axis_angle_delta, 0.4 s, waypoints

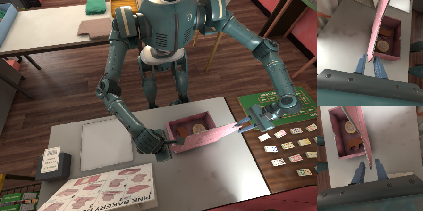R 589 -158 191, -3 39 -92, 100 2 -2, 29. L 581 187 176, 0 -65 -76, -100 -3 2, 22. Base. Camera 729 -234 831, -48 12 -87, 26 97 -1

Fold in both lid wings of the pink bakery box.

right position: 0.0 0.0 0.0; gripper: 1.9
left position: 0.0 0.0 0.0; gripper: 0.8
base: 0.0 0.0 0.0
